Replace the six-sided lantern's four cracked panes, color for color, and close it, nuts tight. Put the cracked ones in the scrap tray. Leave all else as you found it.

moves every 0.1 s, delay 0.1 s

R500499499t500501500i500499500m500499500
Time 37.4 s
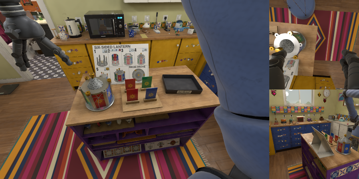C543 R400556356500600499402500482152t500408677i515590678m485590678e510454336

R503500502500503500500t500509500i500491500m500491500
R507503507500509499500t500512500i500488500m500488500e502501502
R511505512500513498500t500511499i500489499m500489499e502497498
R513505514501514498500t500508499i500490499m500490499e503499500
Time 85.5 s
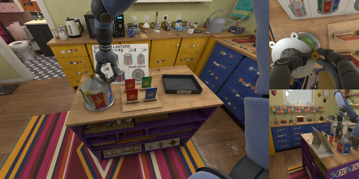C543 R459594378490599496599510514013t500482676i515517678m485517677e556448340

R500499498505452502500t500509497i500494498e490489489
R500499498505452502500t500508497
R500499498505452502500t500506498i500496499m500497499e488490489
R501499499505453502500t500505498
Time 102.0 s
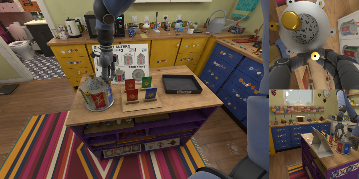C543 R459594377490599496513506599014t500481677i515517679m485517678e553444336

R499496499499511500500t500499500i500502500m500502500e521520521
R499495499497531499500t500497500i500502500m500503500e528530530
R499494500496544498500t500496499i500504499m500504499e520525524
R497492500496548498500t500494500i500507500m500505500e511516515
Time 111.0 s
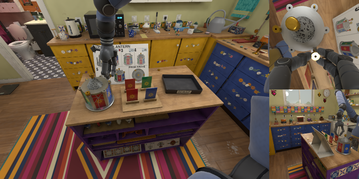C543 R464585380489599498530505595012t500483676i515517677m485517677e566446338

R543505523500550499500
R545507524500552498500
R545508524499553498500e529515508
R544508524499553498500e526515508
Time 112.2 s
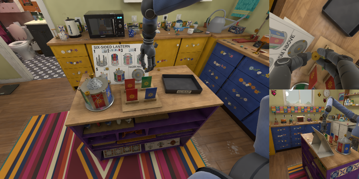C543 R524598414502600504542503409012t500483676i515517677m485517677e607473349

R545515525500553500500e522527508
R545515525500553500500e521528507
R545515525500552501500e521528506
R546516525500552501500e521529505
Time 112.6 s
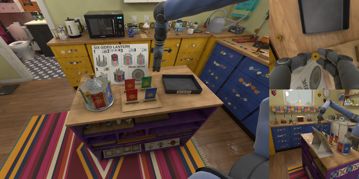C543 R545605425503600501461502408012t500483676i515517677m485517677e618485351

R545515525501552500500e519528504
R545515524501552500500e518528504
R543517523501550500500e517529504
R539521521501546500500e514529505
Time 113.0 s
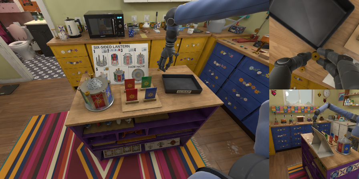C543 R565613437501600499407501464012t500483676i515517677m485517677e627497352

R524525514501530500500e508525506
R509526505501512499500e503519506
R501521500501503499500e500514506
R499513499
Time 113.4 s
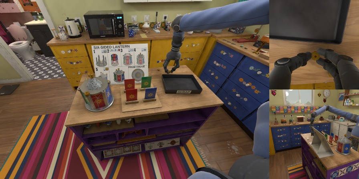C543 R574625442501600499400501502012t500483676i515517677m485517677e629505354

R499511499
R499510499
R499505499501500500500
hold
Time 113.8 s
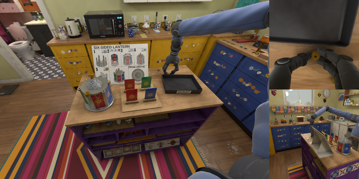C543 R574630442501600499400501501012t500483676i515517677m485517677e629508354

hold
Rt500504499i500498499m500497499
Rt500501500i500499500m500499500
Rt500499500i500501500m500501500
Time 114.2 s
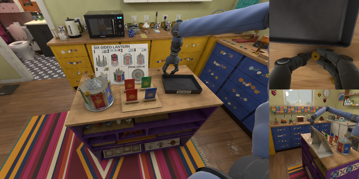C543 R574630442501600500400501502013t500482676i515518677m485517677e629508354

Rt500497500i500503500m500503500
Rt500496500i500504500m500504500
Rt500492500i500508500m500508500
Rt500489500i500510500m500510500
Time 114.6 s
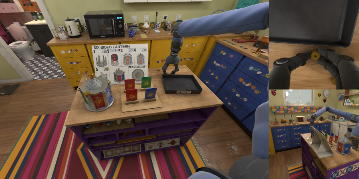C543 R574630442501600500400501502021t500478676i515522677m485521677e629508354

Rt500489500i500510500m500510500
Rt500496501i500508501m500508501
Rm500506501
Rt500502500
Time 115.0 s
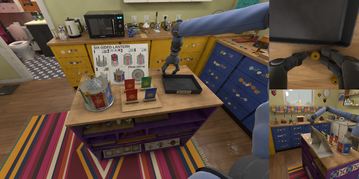C543 R574630442501600500400501502040t500469677i515531678m485531678e629508354

Ri500501500m500501500
Rt500508498i500494499m500494499
Rt500514495i500489497m500488497
Rt500515495i500487497m500487497
Rt500493502i500502501m500502501
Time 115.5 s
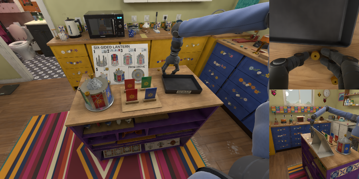C543 R574630442501600500400501502021t500480673i515524676m485524676e629508354

hold
Rt500488504i500507503
Rt500496501i500503501m500503501
Ri500502501
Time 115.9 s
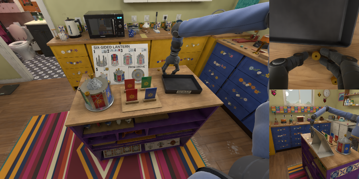C543 R574630442501600500400501501034t500470677i515527678m485528678e629508354

R499496499i500502501
R499490499i500503501
R499484499i500501500
R499479499
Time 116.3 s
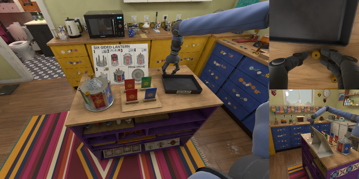C543 R574627442501600500400501501036t500470677i515529679m485528678e629506354

R495473495
R485469488500502500500i500499500e496485496
R472468481501503500500
R460472473501504500500
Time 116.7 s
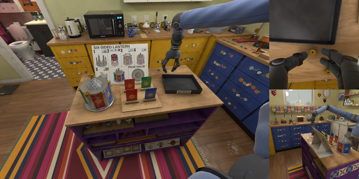C543 R568614438501600501400501504035t500470677i515528678m485528678e629499351

R453477468500505500500
R451480467500506500500e489489502
R451480467500506501500e488488502
R451479466500505501500e487489503
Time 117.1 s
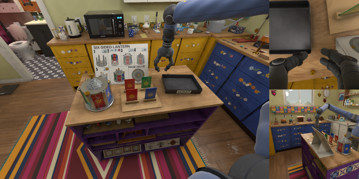C543 R547605424501600503401501513035t500470677i515528678m485528678e626494350

R452479466500505501500e485490504
R451479467500506501500e480483503
R451479467500506501500e474473500
R450480466500505501500e473476501
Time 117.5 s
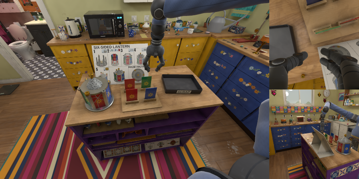C543 R526596410501600504402500521035t500470677i515528678m485528678e616484351

R450481465501505501500e474484504
R451482466500506501500e473488506
R450482466500506501500e470488506
R449483466500506501500e465482502
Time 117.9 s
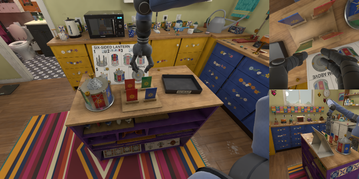C543 R504589395501600506404499530035t500470677i515528678m485528678e603476353

R449483466501505501500e460472496
R450482465501505500500e460475496
R450482465500506501500e462484500
R450484466500506501500e462489501
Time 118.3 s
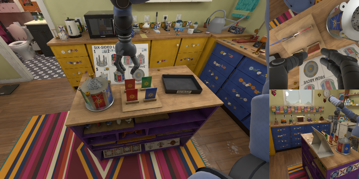C543 R483581380501600508407498538035t500470677i515528678m485528678e585465351

R451483467501505501500e460489500
R451483467501505501500e459490499
R451483466500506500500e457490498
R451484466500506500500e455491496
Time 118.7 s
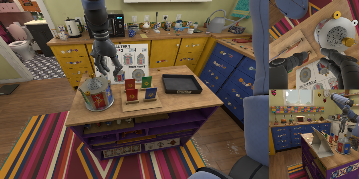C543 R461574365502600509411498546035t500470677i515528678m485528678e565458350

R450489466501505501500e455493496
R450500466501505501500e452499499
R457513471501505500500e455507503
R471524480500503500500e466514508
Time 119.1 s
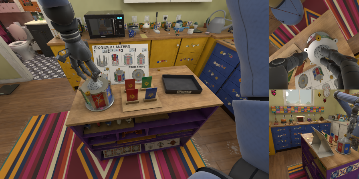C543 R440574352503599511415497553035t500470677i515528678m485528678e543457348

R484527488500502501500e480516511
R494524495e491515512
R499517498e497512509
hold
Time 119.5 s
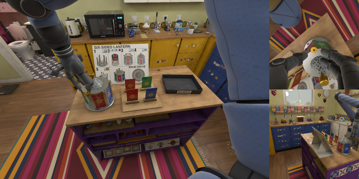C543 R436585349503599511416497555035t500470677i515528678m485528678e537462352

hold
hold
R499500499
hold
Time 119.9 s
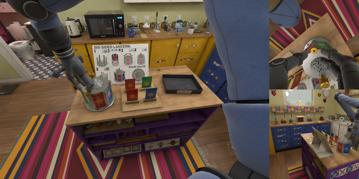C543 R436585349503599511416496555035t500470677i515528678m485528678e537462352

hold
R500500499
R500500499
hold
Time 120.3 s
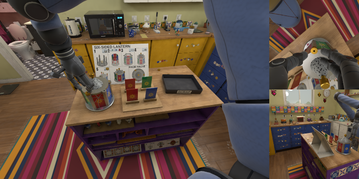C543 R436585349503599511416496555035t500470677i515528678m485528678e537463352

hold
R499503499500503500500t500501500i500499500
R500507499500506500500t500507498i500494498m500495499
R500511499500507501500t500503500i500497500m500497500
R500512498501506501500t500506499i500495499m500495499
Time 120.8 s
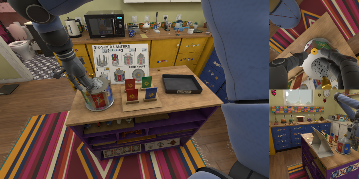C543 R437588349503599510420496559029t500474676i515525677m485526677e537465354

R500513498501504501500t500512496i500490497m500490497
R499512498t500501500i500499500m500499500
R499507499500500500500t500495502i500504502m500503502
Rt500492503i500507502m500505502
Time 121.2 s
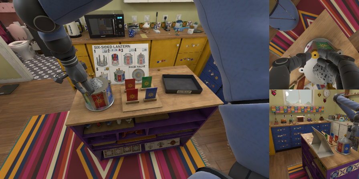C543 R437593349502599511423495563018t500479675i515520677m485521677e536468356

Ri500503501
Rt500499500
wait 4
R499498498
hold
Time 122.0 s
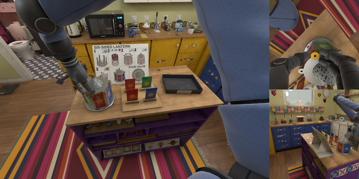C543 R437594349502599511423495563028t500474676i515525678m485524678e536468356

hold
hold
Rt500504500i500495500m500495500
hold
Rt500504500i500494500m500495500
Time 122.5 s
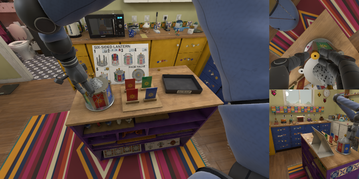C543 R437593348502599511423495563022t500477676i515521678m485521678e536468356

R499499499500497499500t500504500i500496500m500496500
R499499499500480497500t500506498i500495498m500495498e498494496
R499499500499463496500t500513495i500490496m500490496e498489492
R500499500499456495500
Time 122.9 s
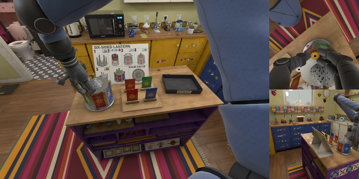C543 R437594349503599511407499538013t500481676i515517678m485517677e535466354

R500498500499454495500t500512495i500490496m500492497
R499498500499454495500t500512495e497489490
R499498500499454494500m500492497
R499498499499454494500i500490497m500492498e495489489
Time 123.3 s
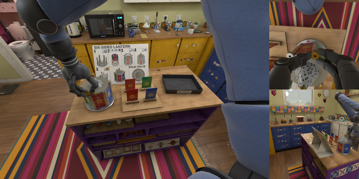C543 R437594349503599511406506467012t500482676i515517677m485516676e533461350

R499498500499454495500
R499498500499453495500e496489489
R498498499499453494500
R498498499500452494500e492488487
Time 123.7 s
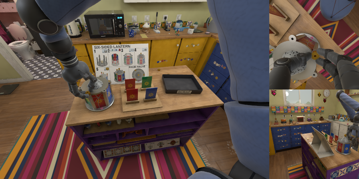C543 R436594350503599511452511413012t500482676i515516678m485515677e531455345

R498499499499452495500t500511496i500492497m500494498
R498499499499452494500t500510496m500495498e494489488
R498499499499452494500m500496499e492487485
R498499499499452495500t500509496i500493497
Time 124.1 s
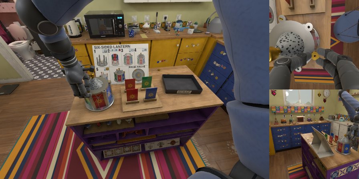C543 R436594350503599511524510403012t500482676i515517678m485515677e529450338

R498499498499452495500e493489486
R499499498500453494500
R499499498500452494500
R499499498499452495500t500510497i500491497m500495499e494490485
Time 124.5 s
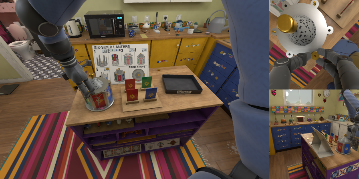C543 R436594350503599512584504446012t500482675i515517678m485516677e526445332

R499499498499453495500
R499499498499453495500
R500499498499452494500e492491485
R500499498499452494500t500507497i500493497m500496499
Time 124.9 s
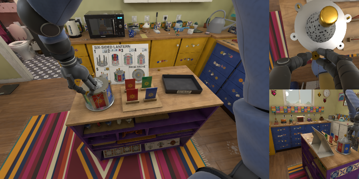C543 R435594349503599511598496517011t500482676i515517678m485516677e522440324

R500499498499453495500t500506498i500494498m500497499e491491483
R500499498499452495500t500504498i500495498m500497499
R500499498499452495500
R500499499499453495500m500497499e490493483
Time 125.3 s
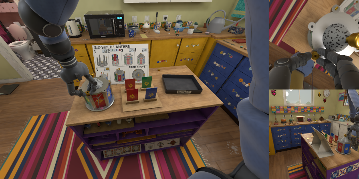C543 R436594349502599511561490579012t500482675i515517678m485517678e519436317

R500499499499453495500i500494498
R500499499500453495500t500506498i500493497m500496498
R500499499500453495500t500508498i500492497m500494498e488494483
R500499499500469496500t500508497
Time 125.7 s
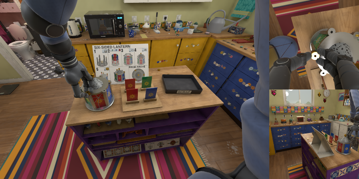C543 R436594349502599511492489599012t500482675i515517678m485516677e514432308

R499499499500488498500t500509497i500492497m500494498
Rt500508497
Rt500507498
Rt500506498i500494498m500495498
Rt500503499i500497499m500498499
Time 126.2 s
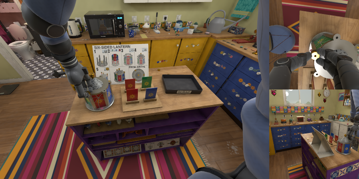C543 R436594349502599511481490598012t500482675i515517678m485516678e513432307

R499497499500502500500t500499500i500501500m500501500e507504511
R499496499500516502500t500498500i500502500m500502500e516509524
R499495499501533504500t500497500i500503500m500503500e516509525
R498494499502543505500t500497500i500504500m500504500e512508520
